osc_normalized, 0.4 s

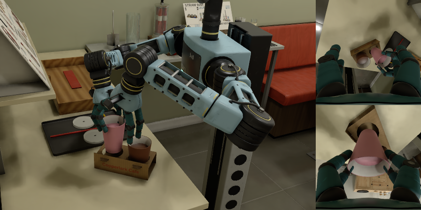R 423 116 166, -19 33 -93, -87 -50 0, 64, tips 19 -39 131, 19 40 131, -19 43 131, -19 -43 131. L 428 286 271, 22 -27 -94, 60 -72 35, 112, tips 19 65 131, 19 -66 132, -19 -66 131, -19 66 131. Base. Camera 544 1107 769, -24 -85 -47, -97 24 5

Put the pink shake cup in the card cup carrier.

[0.014, -0.007, -0.261, 0.000, 0.000, 0.000, 0.12, 0.000, 0.000, 0.000, 0.000, 0.000, 0.000, 0.000, 0.000, 0.000, 0.000, 0.000, 0.000, 0.000, 0.000, 0.000, 0.000, 0.000, 0.000, -1.00, 0.000, 0.000, 0.000, 0.000, 0.000, 0.000, 0.000, 0.000, 0.000, 0.000, 0.000, 0.000, 0.000, 0.000, 0.000]
